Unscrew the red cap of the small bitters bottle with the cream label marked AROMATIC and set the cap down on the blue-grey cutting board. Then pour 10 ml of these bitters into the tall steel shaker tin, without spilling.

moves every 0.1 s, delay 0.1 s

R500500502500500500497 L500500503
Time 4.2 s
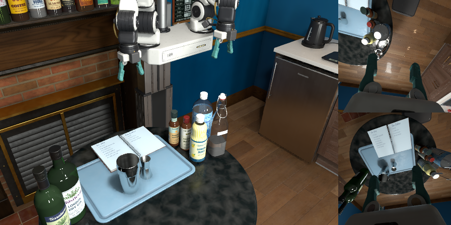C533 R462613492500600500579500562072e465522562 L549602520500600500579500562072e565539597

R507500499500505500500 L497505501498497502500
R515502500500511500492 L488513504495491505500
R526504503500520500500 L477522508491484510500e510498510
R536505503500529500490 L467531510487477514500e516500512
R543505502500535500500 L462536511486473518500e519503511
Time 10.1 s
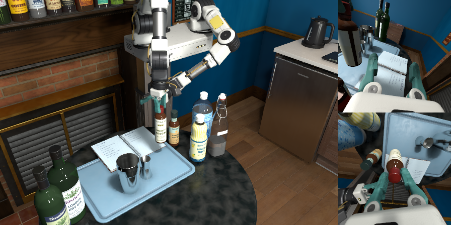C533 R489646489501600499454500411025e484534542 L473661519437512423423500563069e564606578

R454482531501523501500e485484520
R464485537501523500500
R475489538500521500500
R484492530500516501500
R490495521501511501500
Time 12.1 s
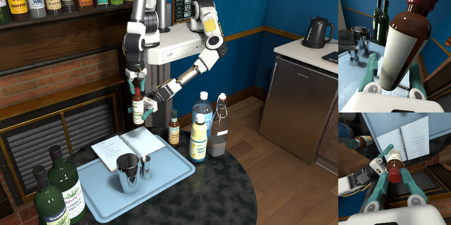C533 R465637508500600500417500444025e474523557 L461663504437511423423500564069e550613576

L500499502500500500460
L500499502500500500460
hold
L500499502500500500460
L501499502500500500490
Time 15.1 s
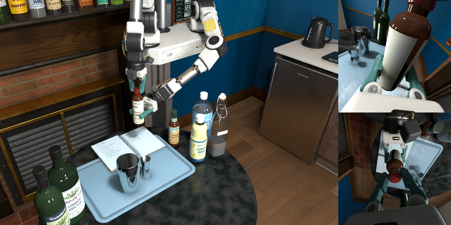C533 R465637508499600500596501473025e468523558 L461663504437512423423500563043e550613576

R500498502499443499500
R500497502500443499500
R501498501500444499500
R501498501500444499500
R501498502500443499500
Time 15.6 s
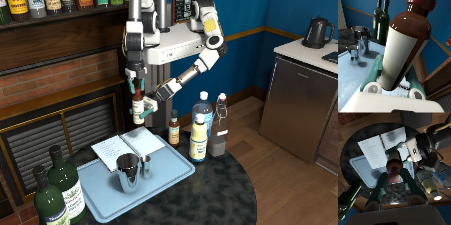C533 R465636508499600500573501569025e465523558 L461663504437512423423499563043e551612576

R501497502500443500500e491502497
R501497502500443500500
R500498502500444499500
R500498502501443500500
R501498502500444500500
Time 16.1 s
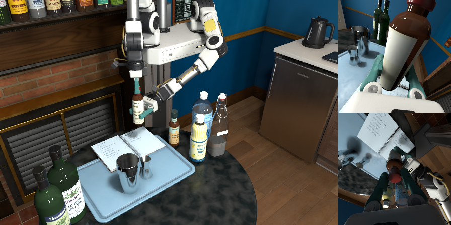C533 R465636508500600500479500598025e461523559 L461663504437511423423499563043e551613576

R501497502500443500500
R500497502500447500500
R500498502500467500500
R500499502500487500500
hold
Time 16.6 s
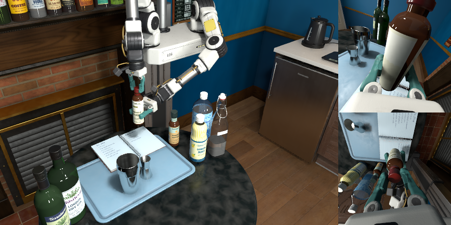C533 R465636508500600500415500552025e459523559 L461663504437511423423500563043e550613576

hold
R500494502 L500501502
R500489502 L500504502
R500487503 L500505502
R501489502 L502503503
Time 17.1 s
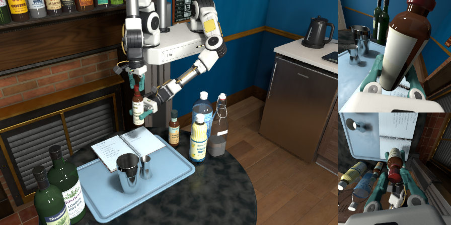C533 R465633508500600500414500552025e460522561 L461664504437511423423500563043e550613576

R504497497500507500500 L506501506500501500500
R509507491500515500500 L511500510500503500500
R515516483500524499500 L518500515500505500500
R520520477499531500500 L524500519500506500500
R522523475499535500500 L527500522499507500500
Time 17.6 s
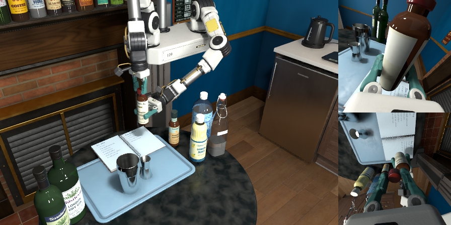C533 R468635503500600500426500568025e459524556 L466665508434511425425500566043e555613577

R523525475499537500500 L528500523499507501500
R522527476499538500500 L527500524500508501500
R520530478499538500500 L527499523500508500500
R517536482499537500500 L527499523500508500500
R514542485499537500500 L528499523500507500500
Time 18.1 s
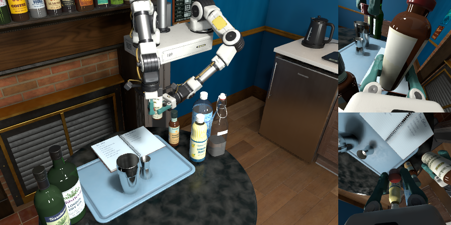C533 R481651488500600501491499600025e465535538 L482666520425511435435500576043e570608581

R510548489499538500500 L527499523500507500500
R508553492499538500500 L527498524499508500500e520487510
R506556494499537500500 L527498524499508501500e521488513
R506556495499537500500 L527498523500508501500e519492514
R505552496498534500500 L525498521500507500500e517490513
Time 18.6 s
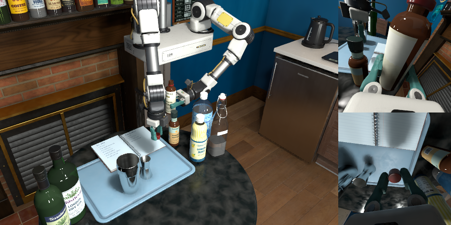C533 R485678483500600501555499584025e475555522 L496666532417511445445500583043e582601587

R504548497498530500500 L522499519500506500500e514493512
R502537499499521500500 L515499514500504501500e510498510
R501527500499512500500 L508499508500503501500e505498505
R501520501 L503499504e501499501
R500514502 L501499502
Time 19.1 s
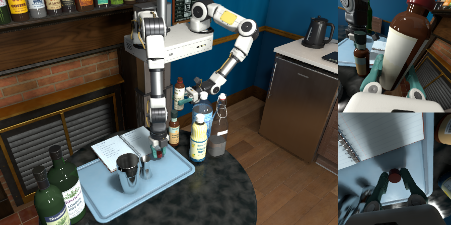C533 R487698481500600500583500556025e481576517 L504665538413511452451500587043e589599594

R500507502
hold
hold
hold
R500501501500500500515
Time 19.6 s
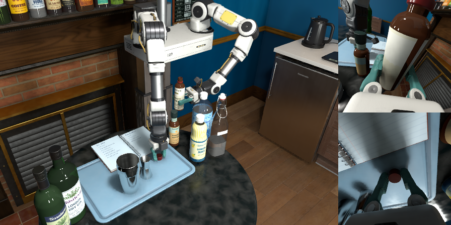C533 R487702481500600500583500556025e481579516 L505665538413510452452500588043e589599594

hold
hold
hold
hold
hold
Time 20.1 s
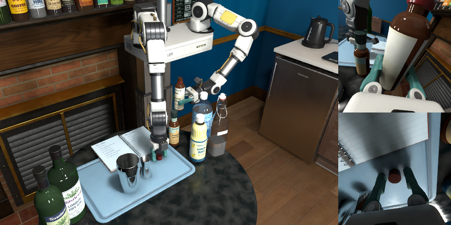C533 R487702481500600500583500556038e481580516 L505665538413511452452500588043e589599594

R499492502
R499481502
R498468503500504497500
R495458507501511492500
R491454511503518486505
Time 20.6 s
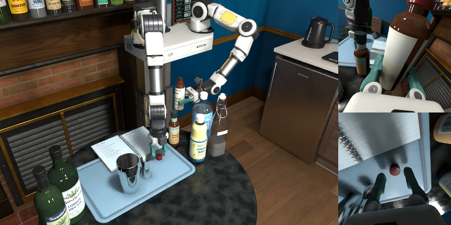C533 R487693481503600500585497552040e480573517 L505665538413510452452500588043e589599594

R488455514505524481500
R486456516507528479508
R486458517510528478500
R488460519513528477509
R491463520514527477500
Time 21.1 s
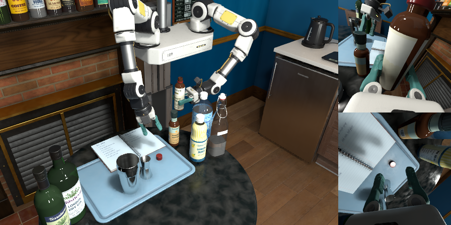C533 R481672488532595502594468514048e454554524 L505665538413510452452500588043e589599594

R496468523516526478500
R500473526519525478500
R504478530521524478505
R508482533522523478500
R513487537524521479500
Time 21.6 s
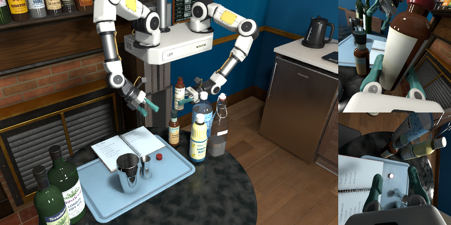C533 R479657500566575504570441460056e436549535 L505665538413510452452500588043e589599594

R516491539526519479500e478516507
R518494541528517479504e470524510
R519495541528515480500e465531513
R519495542529513480500e465535515
R518495542530511480500e468540517
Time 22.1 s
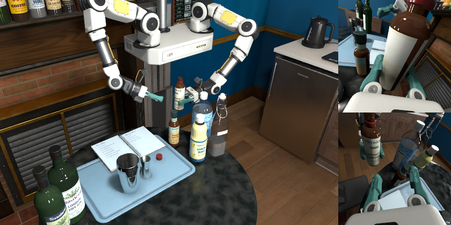C533 R488652521591541506525457413060e422557542 L505665538413511452452500588043e589599594

R517496538528508482504e474539516
R515496533525505485500e480536515
R512497526520503488500e485530513
R508498519514502491500e493521505
R505498512508501495500
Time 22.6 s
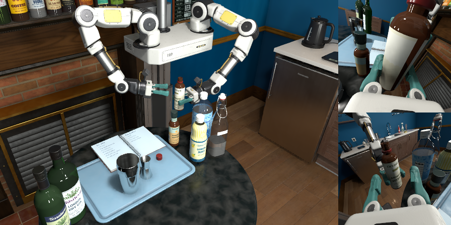C533 R496650537599512506506495400064e409575552 L505665538413511452452500588043e589599594

R502499506504500498500
hold
hold
hold
R511501503499500500500
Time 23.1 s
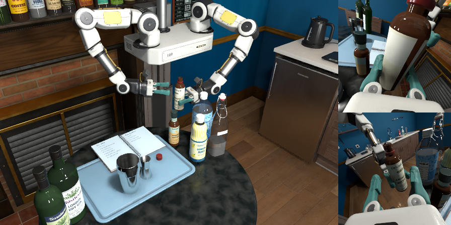C533 R497650539599509506506500400064e408577552 L505665538413511452452500588043e589599594

R523502504
R531503504
R532503504
R528502504
R520502504
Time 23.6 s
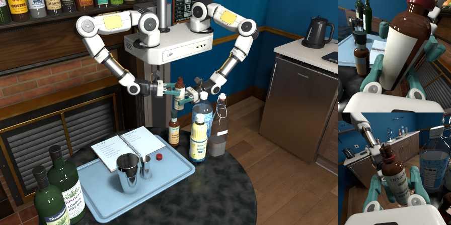C533 R510652541599508506506500400064e409585549 L505665538413511452452500588043e589599594

R511501503
hold
hold
hold
R499500502500500500460
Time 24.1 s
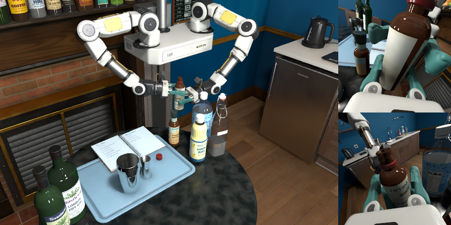C533 R514652541599509506506500400064e410589547 L505665538413510452452500588043e589599594

R500500502500500500460
R500500501499500500460
R500500501499500500460
R500500502500500500460
R499500502500500500490
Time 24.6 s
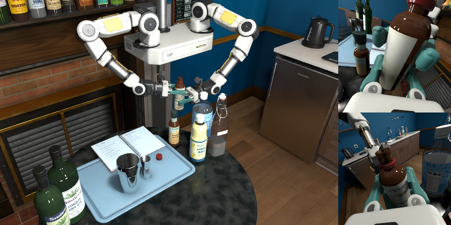C533 R514652541599509506506499400044e410589547 L505665538413510452452500588043e589599594

R499499502500500500490
R500499502500500500490
R500500502
hold
hold
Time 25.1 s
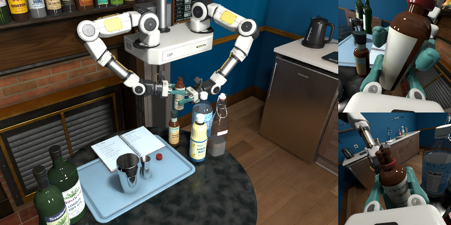C533 R514652541599509506506499400044e410589547 L505665539413511452452500588043e589599594

hold
hold
L500499501500500500524
hold
hold
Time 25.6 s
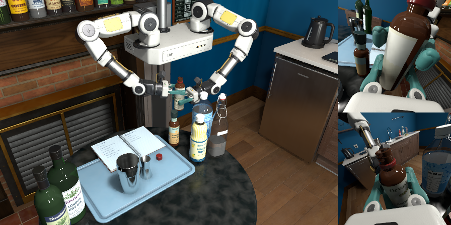C533 R514652541599509506506499400044e410589547 L505665538413511452452500588043e589599594

hold
hold
hold
L505499505
R499499501 L516497511500500499500e511495512
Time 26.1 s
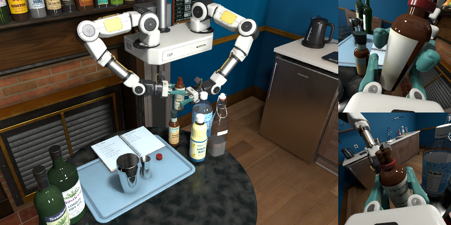C533 R514652541599509506506500400044e410589547 L505665538413511452452500588067e589599594

R495497496502502501500 L527495516e517490519
R488493488507507502500 L535493520500500499500e519488524
R480490479513511502500 L532494519500500499500e516488522
R473488473517515502500 L521496514e509490513
R471487469519517502500 L512498509500500499500e504494506
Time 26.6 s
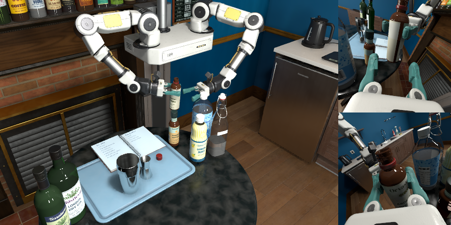C533 R508650534599512496495513401044e409583550 L519663546414513451451501587067e597594604

R470487467520518501500 L509498506e503496505
R471488466519519500500 L508498506e504497507
R473490465519519499500 L508498506500501500500e503499506
R475494463519519498500 L507499506e503500506
R477497461518518497500 L506499504
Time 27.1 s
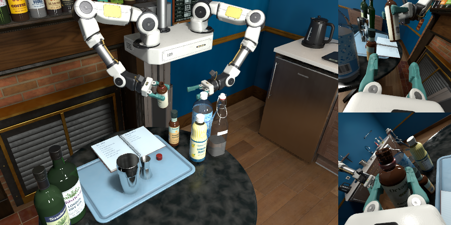C533 R494644518595518473468543416044e408569556 L523662549413513452451501587067e600592609

R480500458518518497500 L505499503
R483503455518519496500 L504499503
R486507452517519495500 L502499503
R489511450516519495500 L501499503
R491513447515518494500e503523482
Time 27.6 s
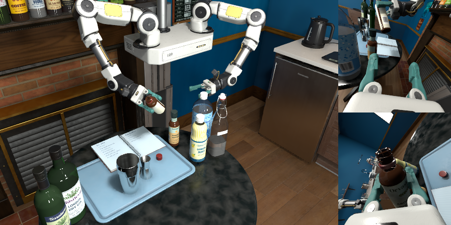C533 R484646492582525449448570451044e409568554 L526661550413513452452501588067e601591611

R492515447515518494500e504526482
R493515447515518493500e508526479
R493516447515519493500
R494515449514518493500
R494514453512517492500
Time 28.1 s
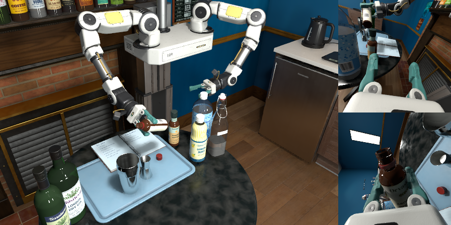C533 R481654463567532433449585488044e412580544 L526661550413514452452501588067e601591611

R495511463509514493500
R495508474507510495500
R497503485504506497500
R498501495502503499500
hold
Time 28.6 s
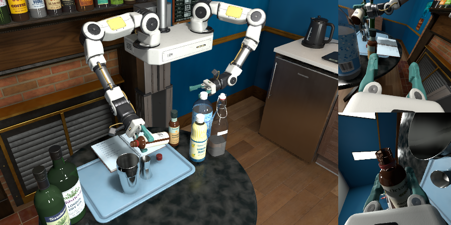C533 R479659448558535426456590508044e417588537 L526662550413514452452501588067e601591611

R500499502
hold
hold
hold
hold
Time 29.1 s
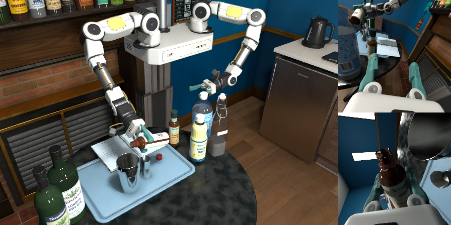C533 R479659447557535426456590508044e418589537 L526662550413513452452501588067e601591611

hold
hold
hold
hold
hold
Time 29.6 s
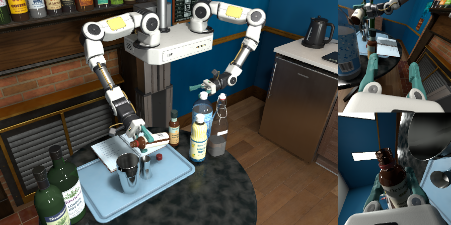C533 R479659448557535426456589508044e418589537 L526662550413513452452501588067e601591611

hold
hold
hold
hold
hold
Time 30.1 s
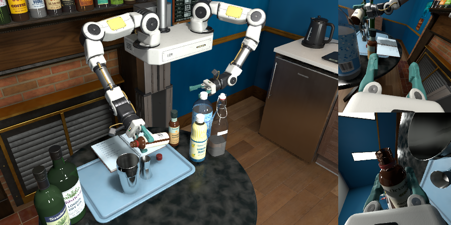C533 R479659448557535426456589508044e418589537 L526662550413513452452501588067e601591611

hold
R500500499504502495500
R499501497508505491500
R499501496509506489500
R499500497508505490500
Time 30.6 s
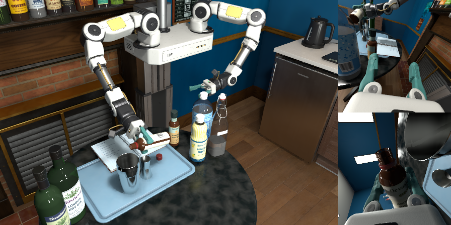C533 R479659446557536426464592517044e418589537 L526662550413513452452501588067e601591611

R500500498506503493500
R500500499505502495500
hold
hold
hold
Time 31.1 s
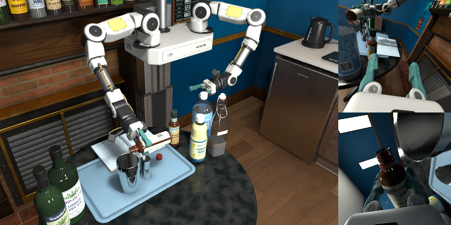C533 R479660445557536427474593526044e419590536 L526662550413513452452501588067e601591611

hold
hold
hold
hold
R500498501501501498500
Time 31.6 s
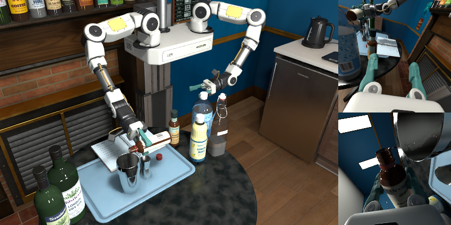C533 R479660445557536427474593526044e419590536 L526662550413513452452501588067e601591611

R500497501
R500497502501501499500
R500498502
hold
hold
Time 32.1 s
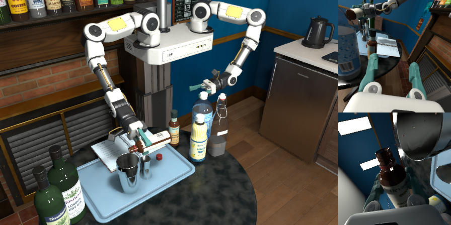C533 R479660444557537426476593528044e419590536 L526661550413513452452501588067e601591611

hold
hold
hold
hold
R500498502500500499500
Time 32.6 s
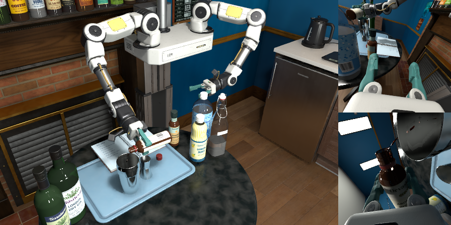C533 R479660444557537426476593528044e419590536 L526662550413513452452501588067e601591611

R501498502501501498500
hold
R500498502
hold
hold
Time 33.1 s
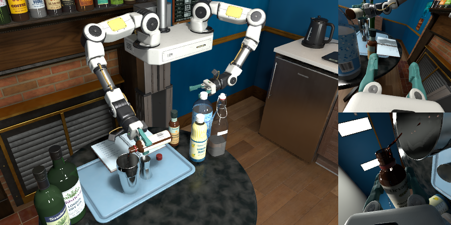C533 R479659444557536426478593529044e419590536 L526662550413513452452501588067e601591611

hold
hold
hold
hold
hold
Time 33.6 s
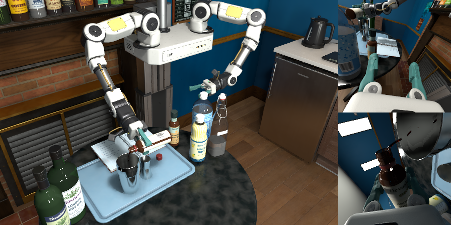C533 R479659444557536426478593529044e419590536 L526662550413513452452501588067e601591611

hold
hold
hold
hold
hold
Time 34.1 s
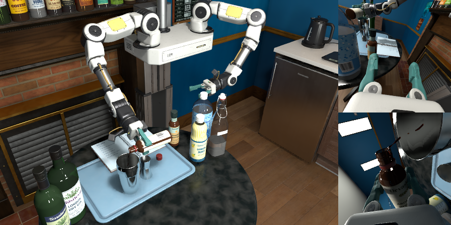C533 R479659444557536426478593529044e419590536 L526662550413513452452501588067e601591611

hold
hold
hold
hold
hold
